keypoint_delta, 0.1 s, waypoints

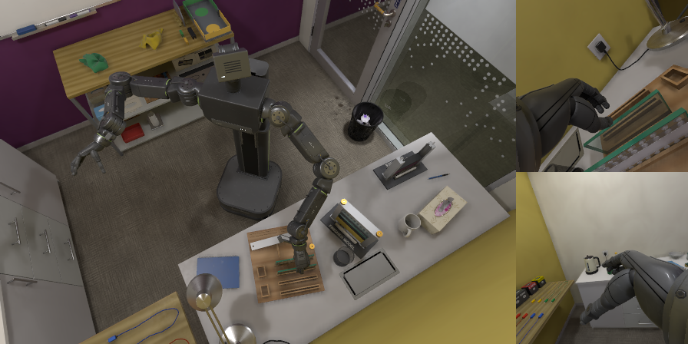R -656 994 485, 3 53 -85, -94 -27 -20, 81, tips 13 -10 103, 18 89 104, 3 90 105, -11 90 102, -24 88 86. L 153 1399 195, 3 98 -20, -17 21 96, 14, tips 13 -26 105, 20 -52 105, 5 -52 105, -8 -34 55, -18 -33 50. Base. Camera 2291, -2 90 43, 100 2 0

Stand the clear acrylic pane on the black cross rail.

R499500500501500500502500500 L500516500502500499501500499t500500500i500500500m500500500r500500500l501500499 B500500500
